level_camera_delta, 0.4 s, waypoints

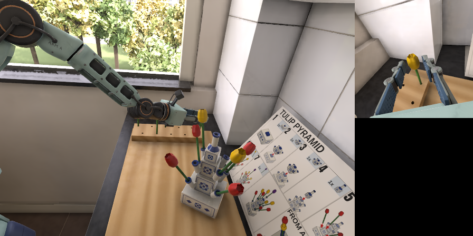R 122 404 711, 77 35 53, 57 0 -82, 44. Base. Camera 1468, 4 51 86, 100 -8 0

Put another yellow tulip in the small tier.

R512505509499499500500 B500500500
